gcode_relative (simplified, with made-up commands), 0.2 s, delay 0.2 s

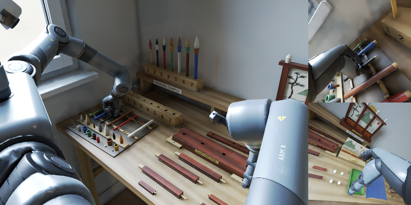R 538 -280 262, 0 0 -100, 100 0 0, 96, tips 17 -13 122, 29 106 123, 6 107 125, -18 107 121. L 453 533 30, -7 -6 -100, 33 -94 3, 6, tips 16 -36 124, 25 -58 125, 6 -58 125, -13 -41 65. Base. Camera 113 -542 711, 41 77 -49, 87 -49 -5

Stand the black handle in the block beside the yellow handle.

T2 G91 G1 X0.3 Y0.2 Z6.8 A0.0 B0.0 C0.0 S0.0
T2 M100 (ring) 0.0 0.0 -1.0
